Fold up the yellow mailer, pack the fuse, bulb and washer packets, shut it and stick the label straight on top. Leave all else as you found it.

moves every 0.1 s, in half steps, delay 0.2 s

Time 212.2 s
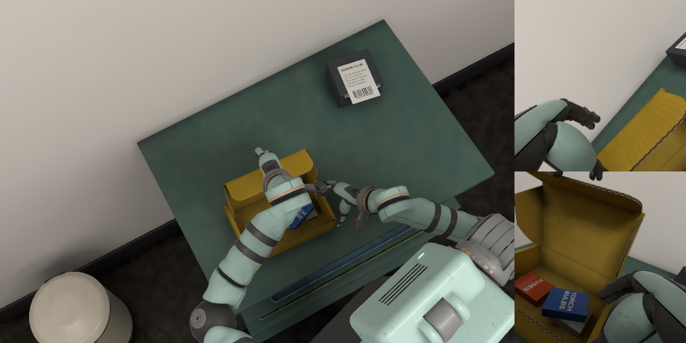C569 R523898380452584476456500590075t513495605i517582605m503582606e625880348 L489862389494599513541514410080t513511603i518411604m504411606e461844303

R490516538491510514500
R491510526495506507500
hold
R499496498
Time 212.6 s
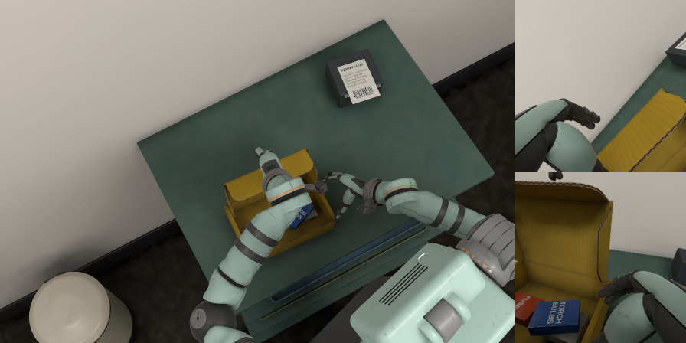C569 R523901388439574472463504593075t513495605i517582605m503582606e625879348 L489862389494599513541514410080t513511603i518411604m504411606e461844303

hold
hold
hold
R499498496 L499496498
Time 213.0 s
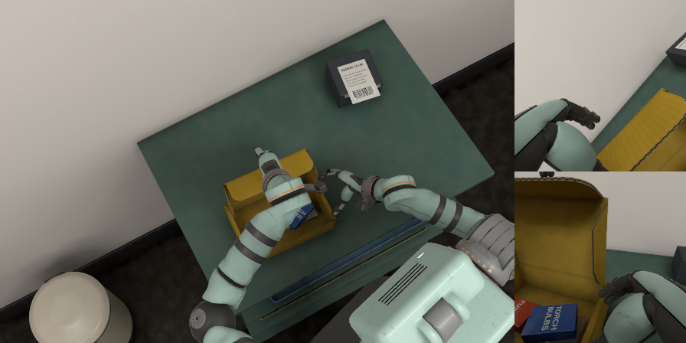C569 R522900388439574473464504593075t513495605i517582605m503582606e625879348 L489862389494599513541514410080t513511603i518411604m504411606e461844303

hold
R499496496
hold
hold
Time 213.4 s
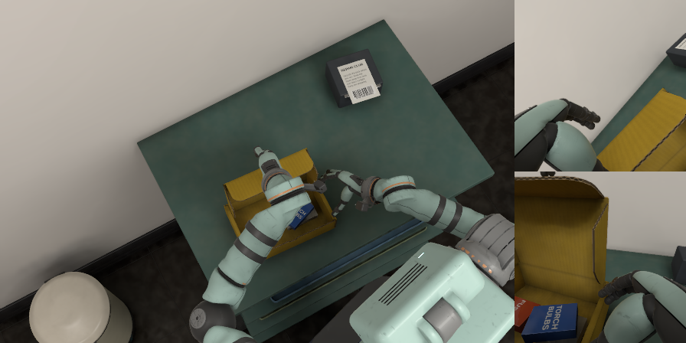C569 R522900387439574473464504593075t513495605i517582605m503582606e625879348 L489862389494599513541514410080t513511603i518411604m504411606e461844303

R499510498 L500516497497500500500
R497522500 L499536496493500498500
R497520500 L500542494495500497500
R497512497 L503538492496500498500
R497508497t499501500 L507528481
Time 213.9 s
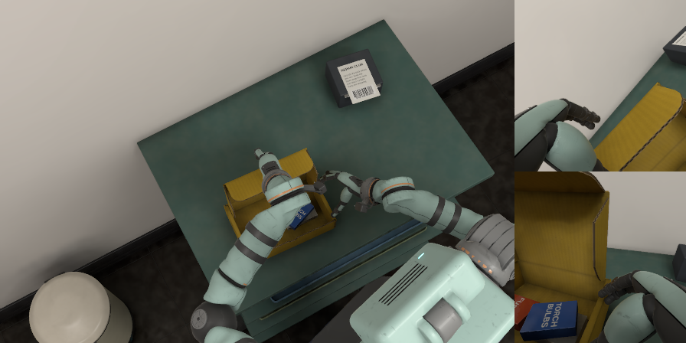C569 R522904388438574473464504593075t513495604i518582605m503583606e625880347 L489869389496599509541510409080t513511603i518411604m504411606e461847302

Ri499501500 L510518472499500498500
L515510463
R497506497t497502500i498501500 L519510455496500498500
Rt496502500 L522514449493500498500
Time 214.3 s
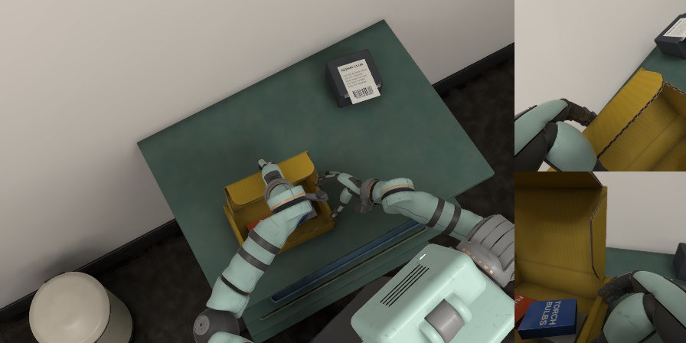C569 R522904388438574473464503593076t515494604i519583605m503583606e625880347 L491874384496600508541509409080t513511603i518411604m504411606e462851299

Ri497500500 L523522448492500497500e497524479
Rt495503500 L519532452493500495500
R497506497i496500500 L516538460495500497500i501502501
L513542470495500497500
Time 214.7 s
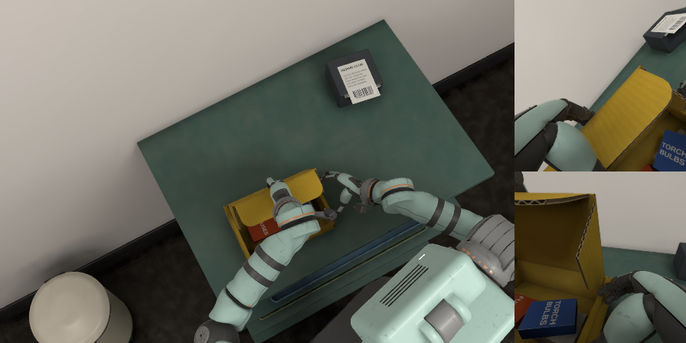C569 R522904388438574473463504593076t515495604i519583605m503583606e625880347 L497879372498600504541504409080t513511603i518410604m504409605e461857294

Rt495503501 L509542479495500497500m500502500
Rt495503501m501500500 L504526489
Ri496499500
Rt494503500m501500499 Lm500502500
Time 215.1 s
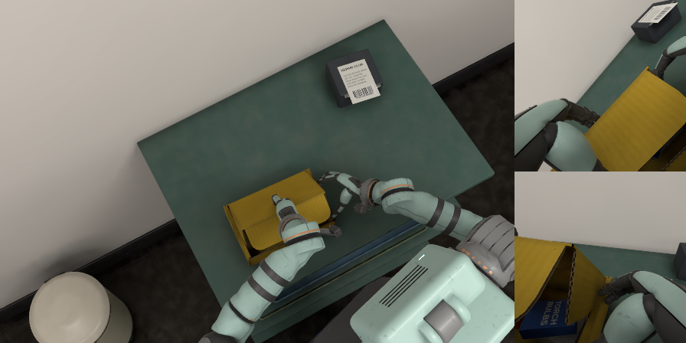C569 R522904388438574473463504593076t514495605i519584605m503583606e624880348 L499887368500600501541501409080t513511603i518411604m504410605e462861290

Li499502500
Rt497504501i498498501m501499500 Lt500492501i499501500
Rt499508502i499495501m501497501 L497502500504500502500t500487501i499500500m500501500
Rt499508501 L496508501508500503500t500484501
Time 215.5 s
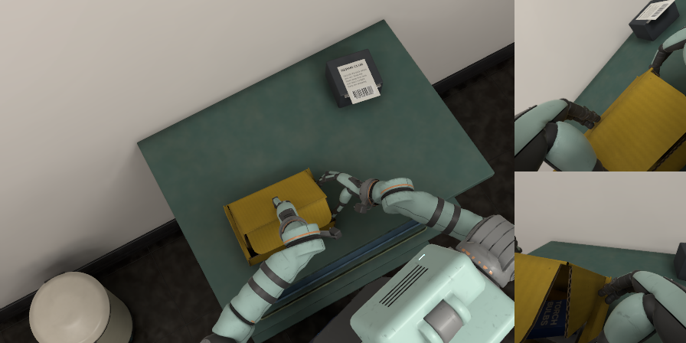C569 R522904388438574473463504593075t514495605i518583606m503583605e624880347 L499887368500600501541501409080t513507604i518411604m504410605e462861290

Rt499510501i499494500m500497500 L496510501510500505500t500487500
Rt498513501i498491501m500496500 L496508501510500505500t500495501i500510503m500505501
Rt497511501m500497500 L496508501510500505500t500499501i500511503m500506501
Rt496506500i498494501m500499500 L497508503510500505500t500497501i500513502m500509501
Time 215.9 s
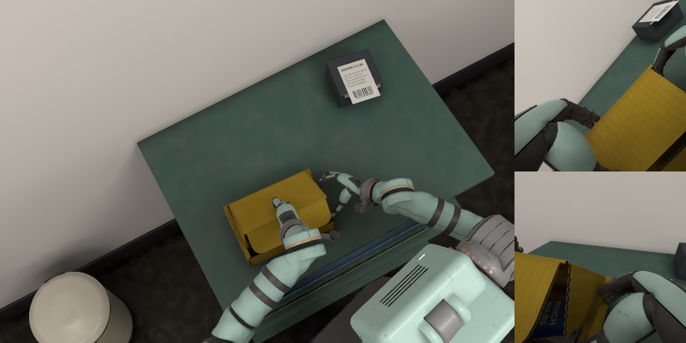C569 R522904388438574473464503593066t517502606i520582606m503580605e624880347 L498890368496600509541510409070t513495605i518413605m504412605e461862288

Rt496499500i498496501m500501500 L498508501511500504500t500494500i500509500m500505500
Rt496497499i498497500m500502500 L498508501511500504500t500493500i500505500
Rt496495499i498498500 L498508501510500505500
Ri498499500m500502500 L498508501510500505500t500494500i500504500m500502500
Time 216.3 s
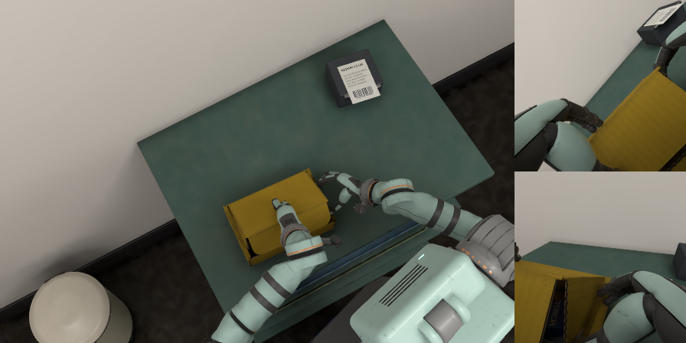C569 R522904388438574474464503593064t517504606i520582606m503580605e624880347 L497891369492598517540518410061t513493605i518420606m504419605e461863286

Rt496494499 L497508503511500504500
Ri498499500 L497508503511500506500i500504500
L495508504511500506500t501495499i500504500m500502500
Rt496496499i498499500m500501500 L495510504510500505500i500504500m500502500e496498495
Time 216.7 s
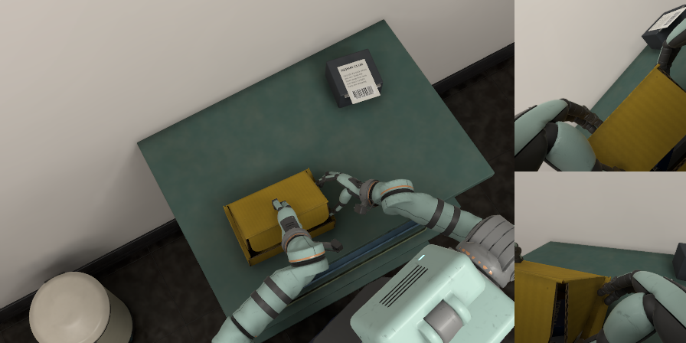C569 R522904388438574474464503593069t517501605i520583605m503581605e624880347 L497893370488596525539528412057t513491605i518423605m504420605e461864284

L497512500512498505500t500495499i500505500m500503500e496500493
L500516494517500507500t500494500i500506500m500504500e501508486
L502520493517500507500e504512483
L502520493515500508500
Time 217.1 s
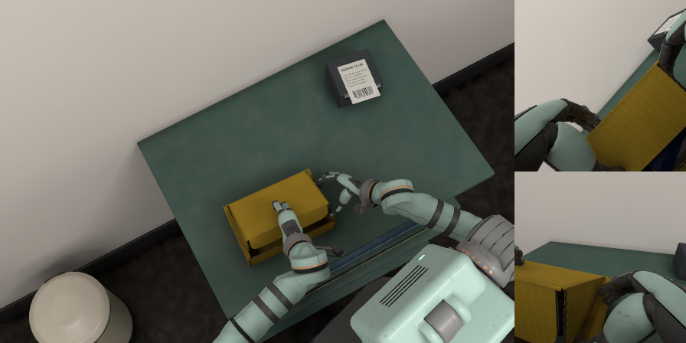C569 R522904388438574474464503593071t516499605i520583605m503582605e624880347 L497896370484592535538539416052t513488604i518425605m504423605e460865282

L500520494515500508500
L500518494515500508500i500505500
L500512497
L499504498503500500500
